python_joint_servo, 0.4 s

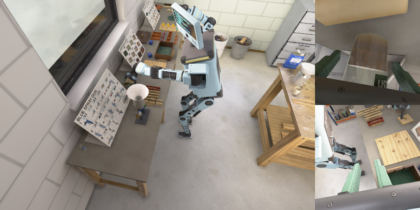R joints 115 111 -66 117 -33 95 -64, 262 -410 1165, 9 73 -67, 99 -11 1, 30. L joints 102 -9 -122 36 58 -85 -61, 676 147 846, 40 69 -60, -87 50 0, 110. Torso joints 438. Base. Camera 152 1244 2079, 12 -60 -79, -98 -20 1
right.servo_j([2.001, 1.936, -1.158, 2.040, -0.574, 1.652, -1.119])
right.gripper.move(0.030)
left.servo_j([1.787, -0.155, -2.127, 0.632, 1.005, -1.480, -1.067])
left.gripper.move(0.110)
torso.move(0.438)
base.move(0.000, 0.000, 0.000)

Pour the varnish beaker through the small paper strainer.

left.servo_j([1.785, -0.151, -2.128, 0.632, 1.002, -1.473, -1.068])
left.gripper.move(0.104)
